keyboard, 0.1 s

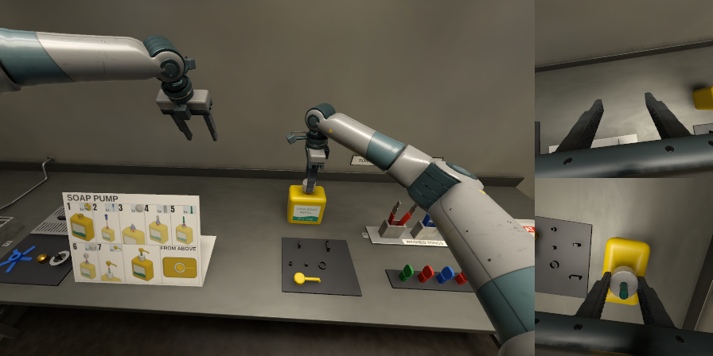R 156 490 570, 0 100 0, 5 0 100, 46. L -215 305 599, 2 91 42, 100 0 -5, 75. Base. Camera 682, 0 63 78, 100 0 0

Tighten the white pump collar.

R> x7
